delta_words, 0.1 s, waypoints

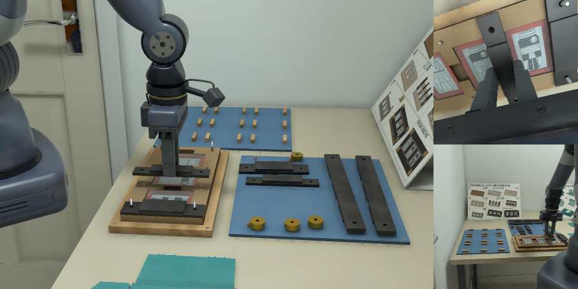R -85 418 870, -1 100 0, -11 0 -99, 23. Base. Camera 480, -1 40 92, 100 2 0

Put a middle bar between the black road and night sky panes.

R left 1 down 9 near 1 tipaway 0 close 4 B501500500
